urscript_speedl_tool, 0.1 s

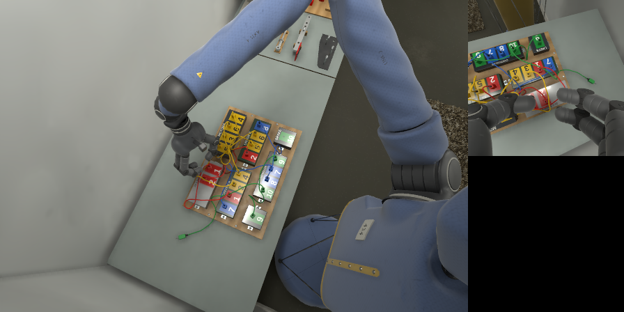R -147 876 269, 20 93 -32, -72 -8 -69, 28, tips 0 -26 158, 15 24 160, -15 24 160. Base. Camera 2005, -5 95 32, 100 5 0

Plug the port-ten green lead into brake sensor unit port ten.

speedl(in_tool([0.036, 0.118, 0.037, 0.05, -0.44, -0.57]), a=5)
rq_move(208)
set_thumb([0.000, 0.000, 0.000])
set_index([0.000, 0.000, 0.000])
set_middle([0.000, 0.000, 0.000])
set_base([0.000, 0.000, 0.00])
